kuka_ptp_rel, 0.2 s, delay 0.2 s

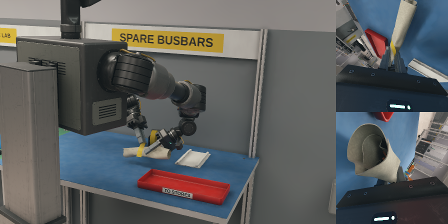R joints 72 -1 -104 43 -70 51 57, 467 23 949, -60 55 -58, -71 -2 70, 18. L joints 73 31 -95 91 -50 22 76, 477 70 990, -26 -66 -71, 90 10 -43, 16. Torso joints 879. Base. Camera -697 -1003 1514, 76 60 -23, 63 -78 4

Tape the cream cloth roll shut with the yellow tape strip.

R: GRIP(15.0)
L: GRIP(49.9)
